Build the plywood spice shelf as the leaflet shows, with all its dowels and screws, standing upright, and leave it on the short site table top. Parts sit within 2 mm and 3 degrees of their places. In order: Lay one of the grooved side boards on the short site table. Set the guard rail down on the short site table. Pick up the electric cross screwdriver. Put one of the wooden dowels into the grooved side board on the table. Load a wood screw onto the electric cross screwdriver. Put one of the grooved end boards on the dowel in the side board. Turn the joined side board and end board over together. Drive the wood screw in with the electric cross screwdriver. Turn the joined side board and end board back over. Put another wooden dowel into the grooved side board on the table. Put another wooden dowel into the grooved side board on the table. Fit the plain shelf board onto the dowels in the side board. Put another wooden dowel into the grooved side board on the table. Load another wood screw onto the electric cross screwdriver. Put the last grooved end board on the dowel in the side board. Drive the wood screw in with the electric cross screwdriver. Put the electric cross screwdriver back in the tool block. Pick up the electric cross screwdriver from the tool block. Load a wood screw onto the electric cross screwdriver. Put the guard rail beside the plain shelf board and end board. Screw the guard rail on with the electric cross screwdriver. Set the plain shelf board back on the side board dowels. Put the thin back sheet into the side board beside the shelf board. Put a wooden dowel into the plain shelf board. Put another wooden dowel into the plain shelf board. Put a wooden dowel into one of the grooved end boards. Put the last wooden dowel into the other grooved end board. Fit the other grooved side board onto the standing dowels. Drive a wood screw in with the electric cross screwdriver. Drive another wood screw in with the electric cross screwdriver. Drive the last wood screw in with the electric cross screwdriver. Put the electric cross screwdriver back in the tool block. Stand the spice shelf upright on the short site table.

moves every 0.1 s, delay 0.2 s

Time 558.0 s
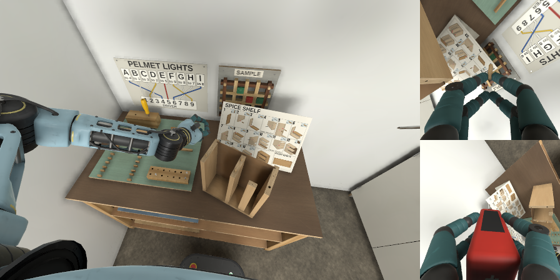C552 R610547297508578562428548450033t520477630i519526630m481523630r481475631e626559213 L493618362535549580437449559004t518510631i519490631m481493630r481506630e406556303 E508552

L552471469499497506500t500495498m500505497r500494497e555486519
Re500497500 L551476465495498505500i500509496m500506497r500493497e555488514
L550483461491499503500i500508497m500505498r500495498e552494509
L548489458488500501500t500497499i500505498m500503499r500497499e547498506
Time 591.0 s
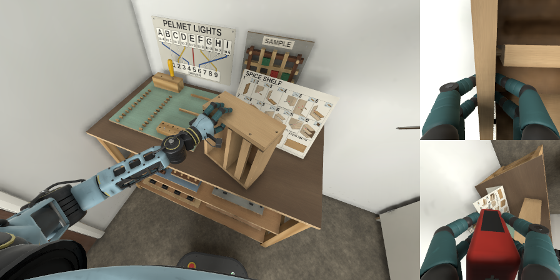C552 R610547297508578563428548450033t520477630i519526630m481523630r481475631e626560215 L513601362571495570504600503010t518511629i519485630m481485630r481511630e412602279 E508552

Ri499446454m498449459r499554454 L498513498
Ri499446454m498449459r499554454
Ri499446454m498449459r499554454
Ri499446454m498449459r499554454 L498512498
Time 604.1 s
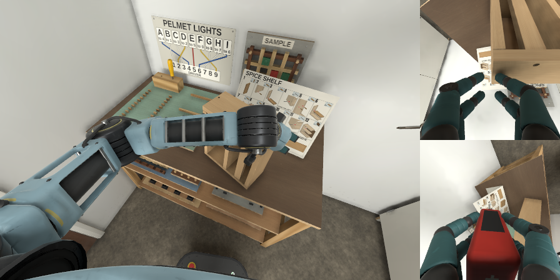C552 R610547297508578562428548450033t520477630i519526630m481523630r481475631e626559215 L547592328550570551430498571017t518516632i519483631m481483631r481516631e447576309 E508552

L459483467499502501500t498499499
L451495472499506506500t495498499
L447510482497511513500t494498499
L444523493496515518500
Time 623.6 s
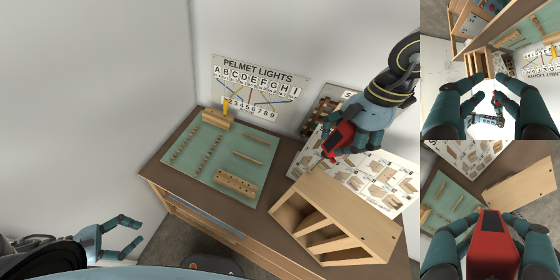C552 R580583316501600498522498402033t520477630i519526630m481523630r481475631e622536254 L450628272585542531474483595018t519517631i519483631m481483631r481516631e379541219 E508552

R500501498i501446454m501449460r501554454
R500504498i501446454m501449460r501554454
R500506498i501446454m501449460r501554454
R500506499i501446454m501449460r501554454
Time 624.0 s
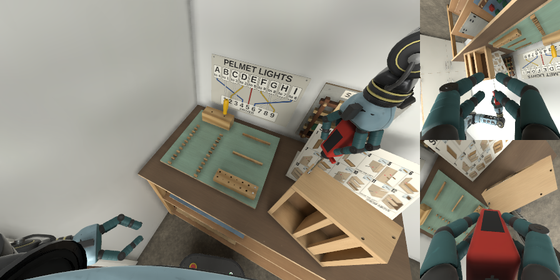C552 R580584316501600498522498402033t520477630i519526630m481523630r481475631e622536254 L450628272585542531474483595018t519517631i519483631m481483631r481516631e379541219 E508552

R500505499
R500506499
hold
R501505499499500501500
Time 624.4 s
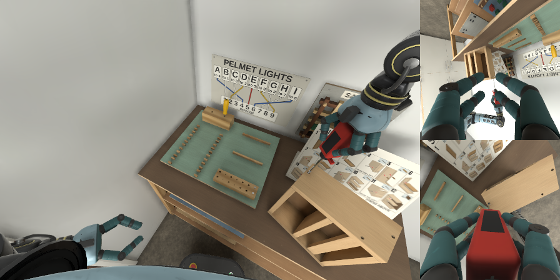C552 R580585316501600499522498402033t520477630i519526630m481523630r481475631e623537254 L451628272585541531474483595018t519517631i519483631m481483631r481516631e380541220 E508552

hold
R502505500
hold
R501505499
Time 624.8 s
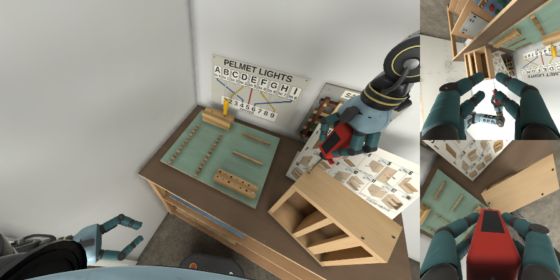C552 R580585316501600499522498403033t520477630i519526630m481523630r481475631e623537254 L451628272585541531474483595018t519517631i519483631m481483631r481516631e380541220 E508552

hold
R501505499
R501505499
hold
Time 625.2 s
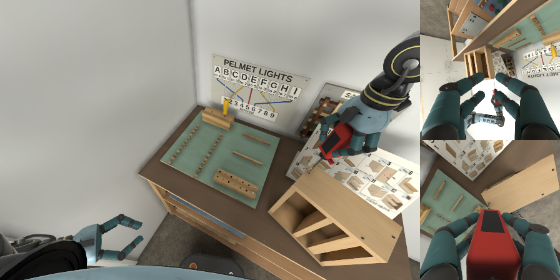C552 R580586316501600499522498403033t520477630i519526630m481523630r481475631e623537254 L451628272585541531474483595018t519517631i519483631m481483631r481516631e380541220 E508552

R501505499
hold
hold
hold
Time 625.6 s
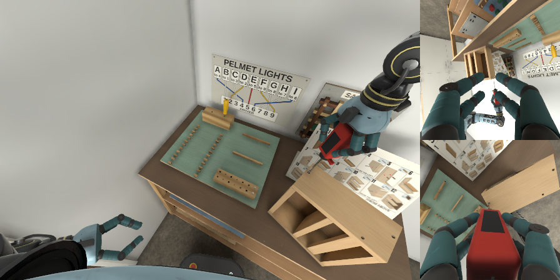C552 R580586316501600499522499403033t520477630i519526630m481523630r481475631e623537254 L451628272585541531474483595018t519517631i519483631m481483631r481516631e380541220 E508552

R501505499
R501506499
R501507499
R501508499
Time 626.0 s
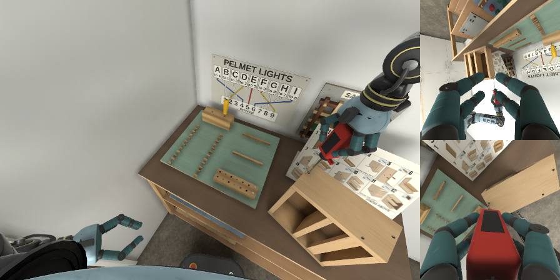C552 R580586316501600499522498403033t520477630i519526630m481523630r481475631e623537254 L451628272585541531474483595018t519517631i519483631m481483631r481516631e380541220 E508552

hold
R501508499
hold
hold
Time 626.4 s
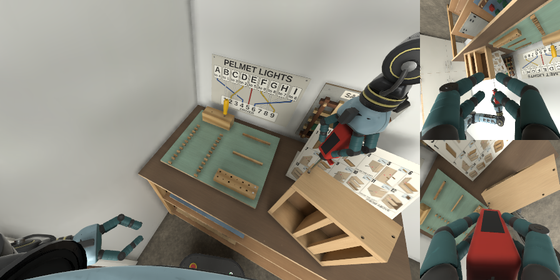C552 R581586316501600499522499403033t519477630i519526630m481523630r481475631e623537254 L451628272585541531474483595018t519517631i519483631m481483631r481516631e380541220 E508552

R502508499
hold
R501508499
R501508500
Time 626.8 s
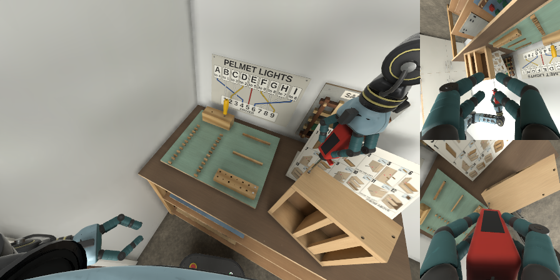C552 R581586316501600499523499403033t519477630i519526630m481523630r481475631e623537254 L451628272585541531474483595018t519517631i519483631m481483631r481516631e380541220 E508552

R501509500
hold
Rt499538477i500445458m500448459r500554456
hold
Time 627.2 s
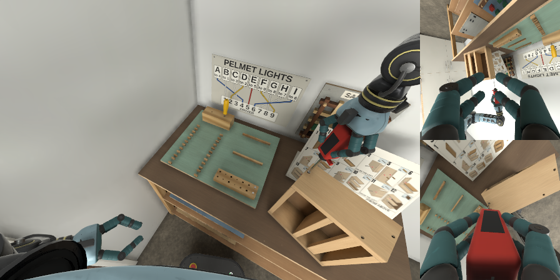C552 R580587316501600499523499403033t519477630i519526630m481523630r481475631e623538254 L451628272585541531474483595018t519517631i519483631m481483631r481516631e380541220 E508552

hold
R502508499
hold
R502508499
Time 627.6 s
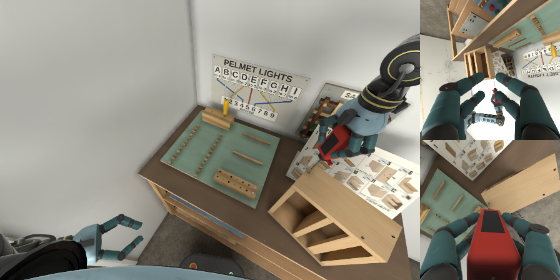C552 R580587316501600499523499403033t520477629i519526630m481523630r481475631e623538254 L451628272585541531474483595018t519517631i519483631m481483631r481516631e380541220 E508552

hold
R502509500
hold
hold
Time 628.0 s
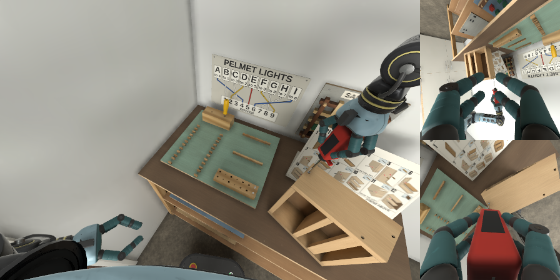C552 R581587316501600499523499403033t520477629i519526630m481523630r481475631e623538254 L451628272585541531474483595018t519517631i519483631m481483631r481516631e380541220 E508552

hold
hold
hold
hold
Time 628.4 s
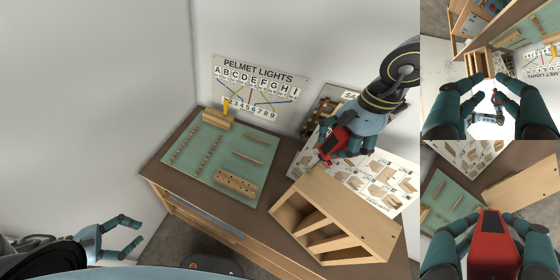C552 R581588316501600499523499403033t520477629i519526630m481523630r481475631e623538254 L451628272585541531474483595018t519517631i519483631m481483631r481516631e380541220 E508552

R501508499
R501509499
hold
R502508500
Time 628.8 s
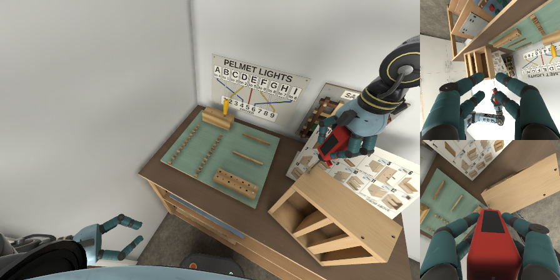C552 R581588316501600499523499403033t520477629i519526630m481523630r481475631e623538254 L451628272585541531474483595018t519517631i519483631m481483631r481516631e380541220 E508552

R502508500
hold
R502508500
R502509500
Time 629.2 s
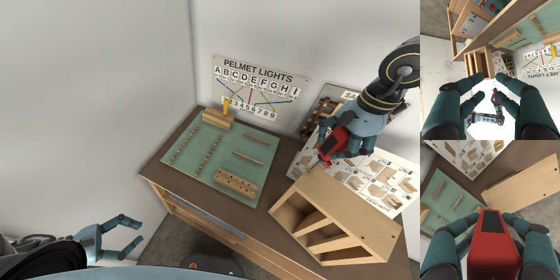C552 R580588316501600499523499403033t520477629i519526630m481523630r481475631e623538254 L451628272585541531474483595018t519517631i519483631m481483631r481516631e380541220 E508552

hold
hold
hold
R502508500
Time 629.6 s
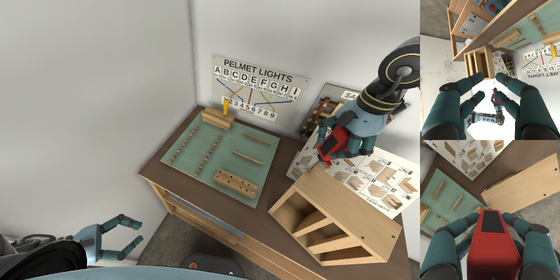C552 R580588316501600499523499403033t520477629i519526630m481523630r481475631e623538254 L451628272585541531474483595018t519517631i519483631m481483631r481516631e380541220 E508552

hold
hold
hold
hold
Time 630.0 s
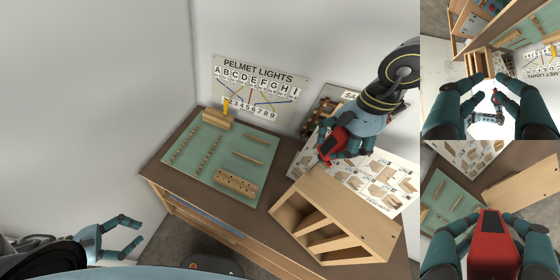C552 R580588316501600499523499403033t520477629i519526630m481523630r481475631e623538254 L451628272585541531474483595018t519517631i519483631m481483631r481516631e380541220 E508552

hold
R502508499
hold
R502509499
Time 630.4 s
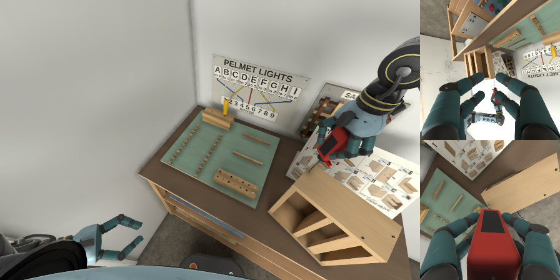C552 R580588316501600499523499403033t520477629i519526630m481523630r481475631e623538254 L451628272585541531474483595018t519517631i519483631m481483631r481516631e380541220 E508552

hold
hold
R502508500
hold
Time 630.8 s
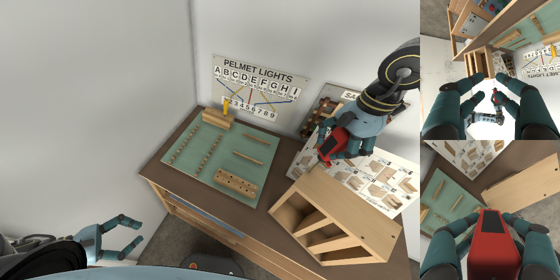C552 R580588316501600499523499403033t520477629i519526630m481523630r481475631e623538254 L451628272585541531474483595018t519517631i519483631m481483631r481516631e380541220 E508552

hold
R502508500
hold
hold
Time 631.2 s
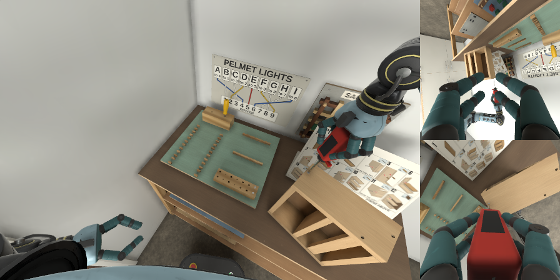C552 R580589316501600499523499403033t520477629i519526630m481523630r481475631e623538254 L451628272585541531474483595018t519517631i519483631m481483631r481516631e380541220 E508552

hold
R502509500
hold
hold
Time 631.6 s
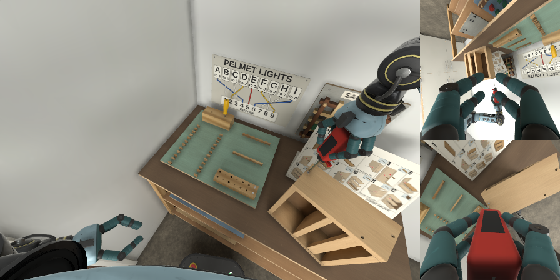C552 R580589316501600499523499403033t520477629i519526630m481523630r481475631e623538254 L451628272585541531474483595018t519517631i519483631m481483631r481516631e380541220 E508552

hold
hold
hold
hold
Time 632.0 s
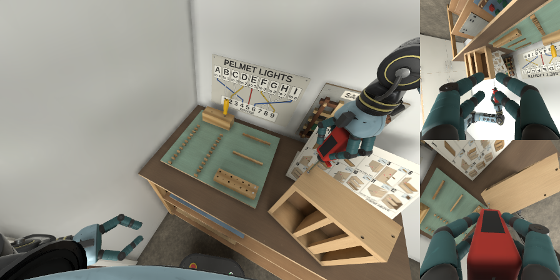C552 R580589316501600499523499403033t520477629i519526630m481523630r481475631e623538254 L451628272585541531474483595018t519517631i519483631m481483631r481516631e380541220 E508552

hold
hold
hold
R502509500
